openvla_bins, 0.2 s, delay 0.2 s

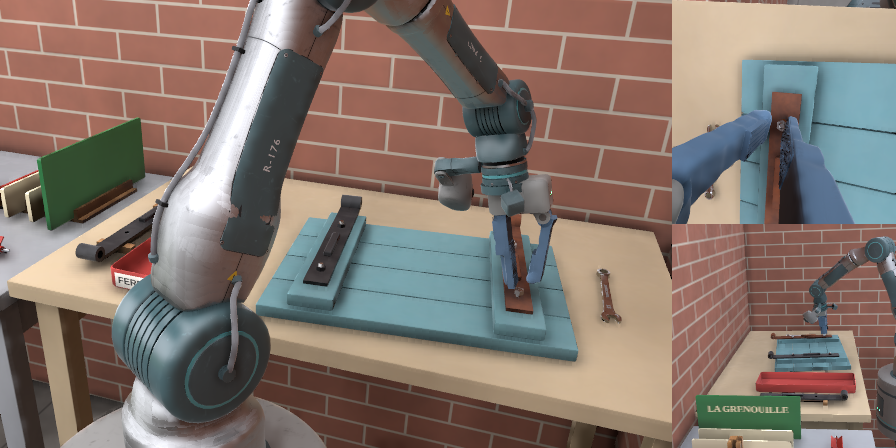R 265 79 940, 17 96 23, -89 5 45, 16. Base. Camera 518, 4 -91 -41

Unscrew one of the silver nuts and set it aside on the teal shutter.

131 126 129 148 207 147 46 128 128 128
